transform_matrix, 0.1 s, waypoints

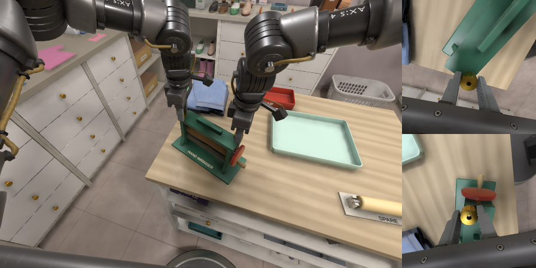R 490 -75 169, 0 0 -100, -97 25 0, 29. L 567 116 169, 0 0 -100, -99 13 0, 29. Base. Camera 127 8 587, 65 7 -76, 10 -99 0
right matrix: -0.252 -0.968 0.003 0.490 -0.968 0.252 -0.001 -0.075 0.001 -0.003 -1.000 0.169; gripper: 0.029
left matrix: -0.125 -0.992 0.002 0.567 -0.992 0.125 0.001 0.116 -0.001 -0.002 -1.000 0.169; gripper: 0.029
base: 0.000 0.000 0.000

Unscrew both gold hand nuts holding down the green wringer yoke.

right matrix: 0.455 -0.890 0.002 0.490 -0.890 -0.455 0.001 -0.075 0.000 -0.002 -1.000 0.170; gripper: 0.027
left matrix: 0.565 -0.825 0.001 0.566 -0.825 -0.565 0.003 0.116 -0.002 -0.002 -1.000 0.170; gripper: 0.025
